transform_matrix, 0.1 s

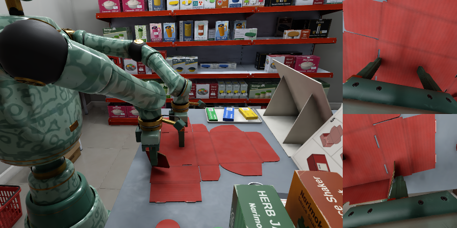R 468 -152 904, 0 0 -100, 5 -100 0, 0. L 549 58 865, 0 0 -100, 5 -100 0, 97. Base. Camera 561 -675 1301, -6 91 -41, 100 5 -3
right matrix: 0.999 0.048 0.002 0.468 0.048 -0.999 0.004 -0.152 0.002 -0.003 -1.000 0.904; gripper: 0.000
left matrix: 0.999 0.050 0.005 0.549 0.050 -0.999 0.001 0.058 0.005 0.000 -1.000 0.865; gripper: 0.097
base: 0.000 0.000 0.000

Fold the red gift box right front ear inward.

right matrix: 0.999 0.048 0.003 0.486 0.048 -0.999 0.004 -0.131 0.003 -0.004 -1.000 0.904
left matrix: 0.999 0.049 0.001 0.549 0.049 -0.999 -0.005 0.058 0.001 0.005 -1.000 0.854
